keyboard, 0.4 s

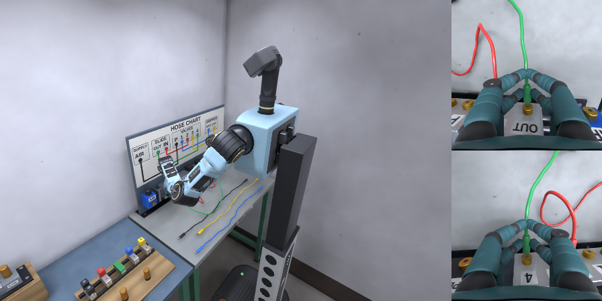R -63 797 1237, 1 99 -14, -57 -11 -82, 0, tips 19 -6 131, 19 6 132, -19 11 131, -19 -12 130. L -246 798 985, 16 99 3, -61 12 -78, 0, tips 19 4 131, 19 -6 131, -19 -10 130, -19 13 130. Base. Camera 892, 2 45 89, 100 -4 0

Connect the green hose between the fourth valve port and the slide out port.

R> a12 r1 w8 L> a12 r1 w9
